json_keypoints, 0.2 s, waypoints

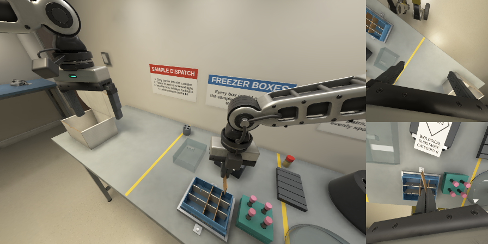R 369 -88 147, 0 0 -100, -7 -100 0, 1. L 402 287 312, 0 0 -100, 0 100 0, 110. Base. Camera 128 11 481, 83 10 -55, 12 -99 0
{"right": {"points": [368.6, -87.8, 267.0, 369.3, -78.0, 146.9, 367.8, -98.7, 147.0]}, "left": {"points": [401.4, 286.8, 431.8, 401.6, 351.7, 311.8, 401.7, 221.7, 311.9]}, "base": [0.0, 0.0, 0.000]}

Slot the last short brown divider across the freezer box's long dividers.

{"right": {"points": [356.4, -38.1, 253.0, 359.2, -28.0, 133.0, 353.3, -47.2, 132.9]}, "left": {"points": [401.3, 286.8, 431.7, 401.6, 351.6, 311.6, 401.6, 221.6, 311.8]}}
